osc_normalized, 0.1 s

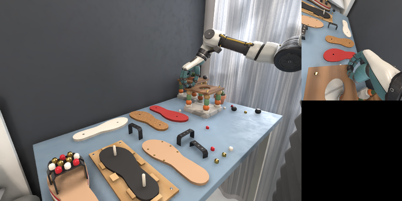R 525 -353 147, 0 0 -100, 78 63 0, 16, tips 14 33 123, 24 64 125, 6 65 124, -10 40 62, -21 39 56. Base. Camera 234 409 346, 55 -77 -33, -82 -57 -4

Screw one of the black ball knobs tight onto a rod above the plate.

[-0.004, 0.001, 0.002, -0.001, -0.002, -0.302, 0.98, 0.000, 0.010, -0.002, 0.002, -0.008, -0.001, -0.001, -0.013, 0.000, 0.000, 0.000, 0.000, -0.004, -0.008, 0.001, 0.000, 0.000, 0.000]
